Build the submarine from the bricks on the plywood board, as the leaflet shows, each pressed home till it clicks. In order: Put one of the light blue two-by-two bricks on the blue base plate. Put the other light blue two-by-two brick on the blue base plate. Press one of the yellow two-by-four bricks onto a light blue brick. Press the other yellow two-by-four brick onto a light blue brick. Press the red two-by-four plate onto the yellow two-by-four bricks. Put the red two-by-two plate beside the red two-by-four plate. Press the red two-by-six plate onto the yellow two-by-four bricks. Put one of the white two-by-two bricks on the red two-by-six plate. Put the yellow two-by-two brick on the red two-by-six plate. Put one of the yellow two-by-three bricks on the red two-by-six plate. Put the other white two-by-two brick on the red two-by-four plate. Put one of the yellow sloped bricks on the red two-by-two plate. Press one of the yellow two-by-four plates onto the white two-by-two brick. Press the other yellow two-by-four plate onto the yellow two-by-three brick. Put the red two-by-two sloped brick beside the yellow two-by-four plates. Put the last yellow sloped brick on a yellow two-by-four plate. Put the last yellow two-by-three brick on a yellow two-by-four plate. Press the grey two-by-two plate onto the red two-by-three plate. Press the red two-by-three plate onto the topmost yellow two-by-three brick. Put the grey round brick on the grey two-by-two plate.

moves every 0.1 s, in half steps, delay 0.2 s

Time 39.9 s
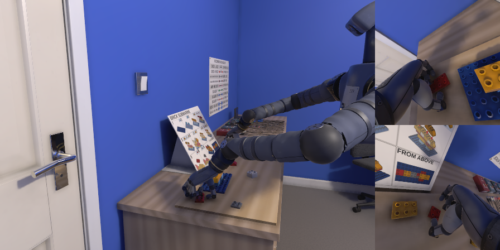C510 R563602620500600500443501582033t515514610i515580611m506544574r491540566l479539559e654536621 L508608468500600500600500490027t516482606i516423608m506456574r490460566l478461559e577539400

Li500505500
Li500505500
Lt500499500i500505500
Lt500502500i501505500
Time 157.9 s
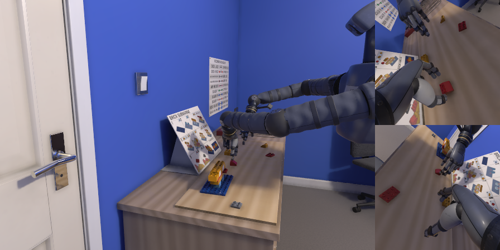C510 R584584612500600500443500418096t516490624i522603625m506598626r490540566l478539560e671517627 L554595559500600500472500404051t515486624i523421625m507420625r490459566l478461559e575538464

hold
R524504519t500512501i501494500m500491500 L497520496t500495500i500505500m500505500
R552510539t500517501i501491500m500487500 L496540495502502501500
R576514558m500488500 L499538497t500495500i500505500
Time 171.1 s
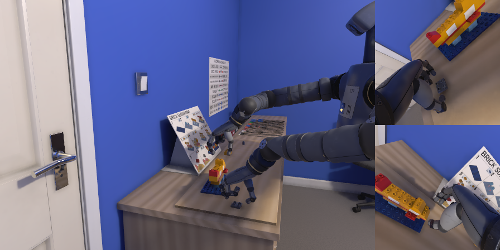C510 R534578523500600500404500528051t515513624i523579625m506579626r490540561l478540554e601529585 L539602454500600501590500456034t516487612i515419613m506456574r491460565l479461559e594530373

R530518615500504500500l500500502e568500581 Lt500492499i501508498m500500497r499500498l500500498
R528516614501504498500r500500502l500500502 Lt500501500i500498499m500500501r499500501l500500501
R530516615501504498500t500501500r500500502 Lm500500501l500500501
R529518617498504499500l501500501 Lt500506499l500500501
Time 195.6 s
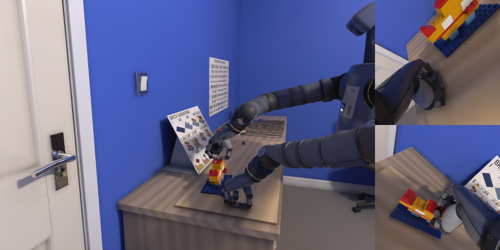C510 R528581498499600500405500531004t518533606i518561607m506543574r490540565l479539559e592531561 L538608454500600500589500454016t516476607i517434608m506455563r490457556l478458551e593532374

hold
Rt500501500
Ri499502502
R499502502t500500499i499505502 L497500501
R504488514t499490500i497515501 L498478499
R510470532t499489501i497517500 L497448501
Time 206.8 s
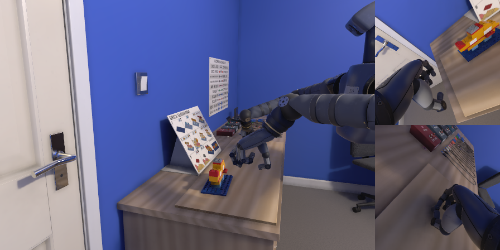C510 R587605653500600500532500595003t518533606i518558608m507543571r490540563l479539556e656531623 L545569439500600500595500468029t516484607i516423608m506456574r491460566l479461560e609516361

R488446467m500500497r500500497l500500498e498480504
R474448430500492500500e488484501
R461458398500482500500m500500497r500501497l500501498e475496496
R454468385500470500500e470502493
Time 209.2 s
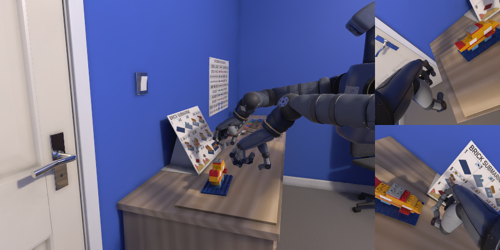C510 R535572514501600501406501534003t518533606i519558609m507545563r490543556l478542550e596527577 L545569439500600500595500468029t516484607i516423608m506456574r491460566l479461560e609516361

R484526458e490518459
R494520486e498514483
R498506499i502490494e499500497
Re501500503
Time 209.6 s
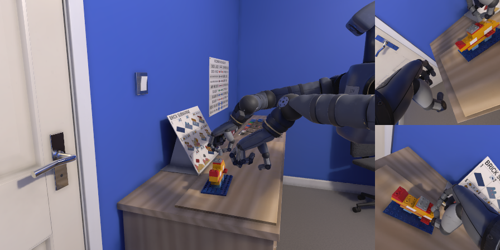C510 R531576503501600500405500531003t518533606i519558609m507545563r490543556l478542550e593529566 L545569439500600500595500468029t516484607i516423608m506456574r491460566l479461560e609516361

hold
hold
R502506501500498500500
R504512500500494500500
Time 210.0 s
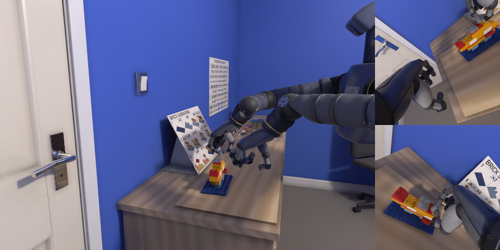C510 R531576503500600500405500531003t518533606i520558609m507545563r490543556l478542550e593529566 L545569439500600500595500468029t516484607i516423608m506456574r491460566l479461560e609516361

R504514500
R501514498
R498510495t501504498
R498504495
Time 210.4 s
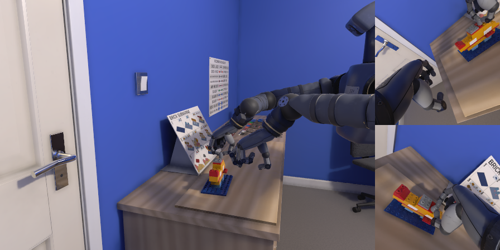C510 R531579502500600500404500529003t518533606i520558609m507545563r490543556l478542550e593530567 L545569439500600500595500468029t516484607i516423608m506456574r491460566l479461560e609516361

R503504495
hold
R500502500
R495502502
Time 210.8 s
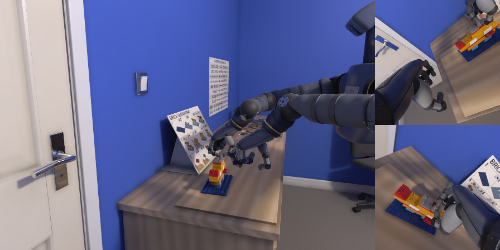C510 R531579502500600500404500529004t518533606i520558608m507545563r490543556l478542550e593531566 L545569439500600500595500468029t516484607i516423608m506456574r491460566l479461560e609516361

R497502501
R501504498
R503512499
R503520499
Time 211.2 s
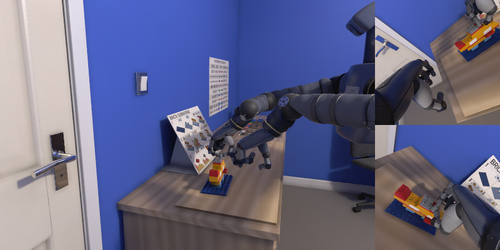C510 R531579502500600500404500529004t518533606i520558608m507545563r490543556l478542550e593531566 L545569439500600500595500468029t516484607i516423608m506456574r491460566l479461560e609516361

R501516498
hold
hold
R501506498t501503499i501492496
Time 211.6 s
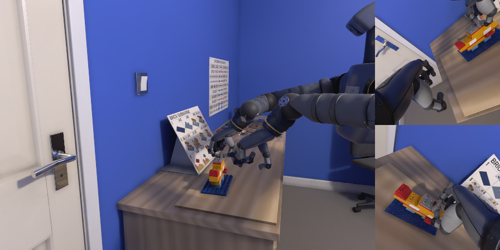C510 R531580502499600500404499529004t518533606i520558608m507545563r490543556l478542550e594532566 L545569439500600500595500468029t516484607i516423608m506456574r491460566l479461560e609516361

R501498498t500501500i500497499
R501498498t500499500i500501500
R502494501t500498500i500502500
R504476509t500496501i500504500
R508458527t500495500i500504499e503472529
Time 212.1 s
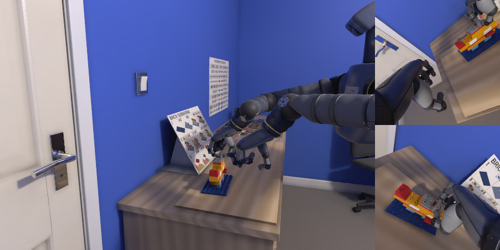C510 R531580502500600500404500529005t518532606i520559608m507545563r490543556l478542550e593531567 L545569439500600500595500468029t516484607i516423608m506456574r491460566l479461560e609516361

R519458562t499489500i498513499m500499505r500498504l501498502
R532470594t497487500i497516499m500498507l500498505
R537480610i497513500m500499508r500498507l500499504
R538488613t499495500i498506500m500500506l500499506e555490597
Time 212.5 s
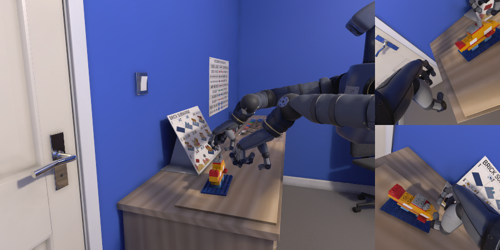C510 R534572511500600500404500529017t517524607i519568608m507545565r490542557l479540551e597527579 L545569439500600500595500468029t516484607i516423608m506456574r491460566l479461560e609516361

R535492609m500500505r500500503e563488595
R534492602r500500502l501499504e563488581
R528494583r500500502
R520494560
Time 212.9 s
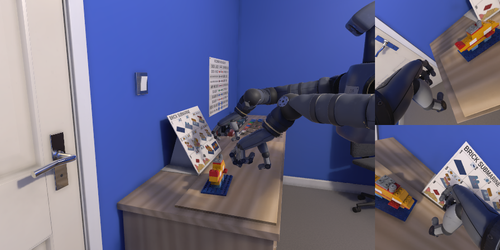C510 R542570535500600500404500529029t516517607i516577607m507544573r490541563l478539558e611525599 L545569439500600500595500468029t516484607i516423608m506456574r491460566l479461560e609516361

R510498532r500500502
hold
Rr500499501
hold
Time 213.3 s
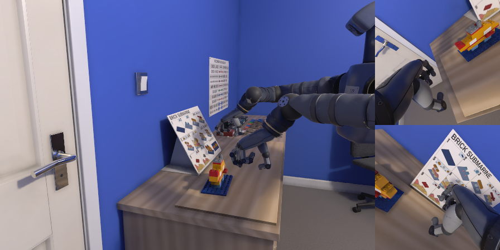C510 R546569546500600500404500529029t516517607i516577607m507543574r490541565l479539559e617525605 L545569439500600500595500468029t516484607i516423608m506456574r491460566l479461560e609516361

hold
hold
hold
hold
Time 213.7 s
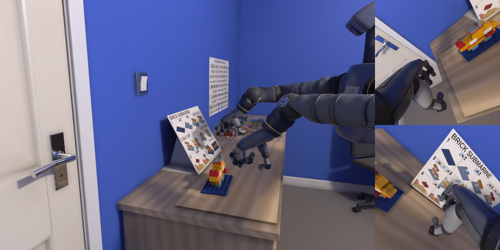C510 R546569546500600500404500529029t516517607i516577607m507543574r490540566l479539559e616525605 L545569439500600500595500468029t516484607i516423608m506456574r491460566l479461560e609516361

hold
hold
hold
hold
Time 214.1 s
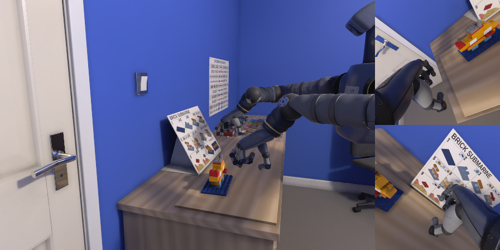C510 R546569546500600500404500529029t516517607i516577607m507543574r490540566l479539559e616525605 L545569439500600500595500468029t516484607i516423608m506456574r491460566l479461560e609516361

hold
hold
hold
hold
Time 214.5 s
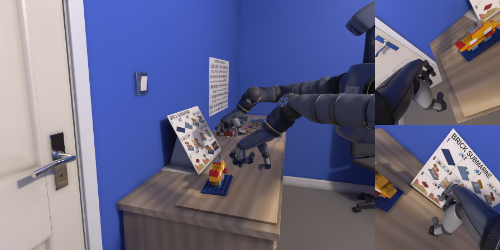C510 R546569546500600500404500529029t516517607i516577607m507543574r490540566l479539559e616525605 L545569439500600500595500468029t516484607i516423608m506456574r491460566l479461560e609516361

done
